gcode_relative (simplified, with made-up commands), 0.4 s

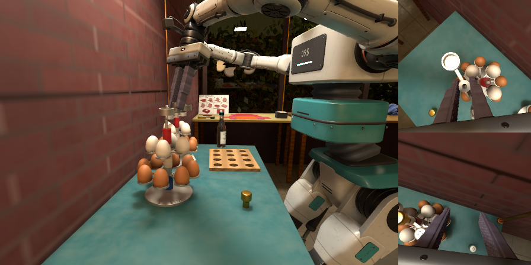R 612 -360 313, 50 2 -87, 5 -100 1, 59. L 550 111 295, 23 25 -94, 73 -69 0, 21. Base. Camera 483 698 339, 1 -98 -21, -100 0 -1

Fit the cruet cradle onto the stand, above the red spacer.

T2 G91 G1 X15.7 Y-47.1 Z3.5 A0.0 B0.0 C12.1 S0.0
